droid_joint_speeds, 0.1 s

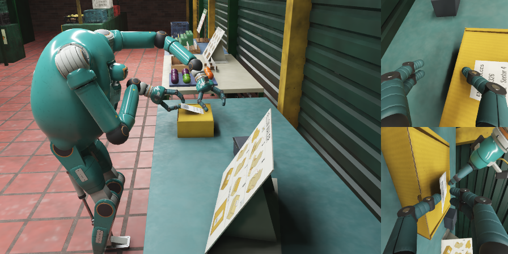R joints 38 8 -60 120 -38 -96 59, 432 30 904, 91 1 -40, 40 0 91, 16, tips 0 -15 143, 12 18 147, -12 18 147. L joints 90 53 -89 89 97 -25 59, 596 37 888, 36 -61 -70, -93 -24 -27, 74, tips 0 43 145, 12 -47 146, -12 -48 147. Torso joints 462. Base. Camera 454 -1526 1410, 1 93 -37, 100 -2 -1

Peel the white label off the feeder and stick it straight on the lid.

[0.03, 0.02, -0.04, 0.02, 0.01, -0.05, 0.03, 0.88, 0.000, 0.000, 0.000, 0.000, 0.000, 0.000, 0.000, 0.000, 0.000, 0.02, 0.02, 0.00, 0.03, -0.03, 0.00, 0.04, 0.45, 0.000, 0.000, 0.000, 0.000, 0.000, 0.000, 0.000, 0.000, 0.000, -0.002, 0.000, 0.000, 0.00]
